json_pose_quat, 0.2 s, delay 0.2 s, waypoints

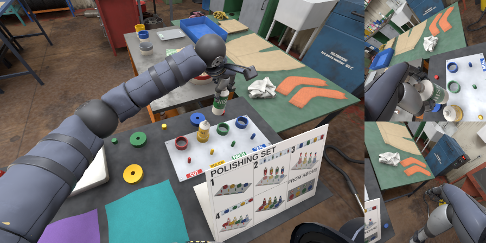R 291 -560 1262, 0 0 -100, 79 -61 0, 96, tips 15 -12 123, 21 106 124, 4 106 125, -13 107 122, -28 104 102. L 539 -191 1119, -1 1 -100, -71 70 1, 38, tips 15 -18 124, 24 -72 125, 6 -71 126, -10 -43 56, -22 -42 51. Base. Head -6 51. Camera 126 -8 1503, 62 -6 -78, -10 -99 0
{"right": {"position": [0.291, -0.560, 1.262], "rotation": [0.002, 0.897, 0.441, -0.001], "gripper": 0.096, "thumb": [0.015, -0.012, 0.123], "index": [0.021, 0.106, 0.124], "middle": [0.004, 0.106, 0.125], "ring": [-0.013, 0.107, 0.122], "little": [-0.028, 0.104, 0.102]}, "left": {"position": [0.539, -0.191, 1.119], "rotation": [0.001, 0.385, -0.923, -0.004], "gripper": 0.038, "thumb": [0.015, -0.018, 0.124], "index": [0.024, -0.072, 0.125], "middle": [0.006, -0.071, 0.126], "ring": [-0.010, -0.043, 0.056], "little": [-0.022, -0.042, 0.051]}, "base": [0.000, 0.000, 0.000], "head": [-0.100, 0.898]}

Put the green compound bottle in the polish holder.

{"right": {"position": [0.290, -0.560, 1.262]}, "left": {"position": [0.557, -0.247, 1.066], "rotation": [0.001, 0.411, -0.912, 0.000], "gripper": 0.024, "thumb": [0.017, -0.039, 0.120], "index": [0.023, -0.060, 0.122], "middle": [0.006, -0.059, 0.121]}}
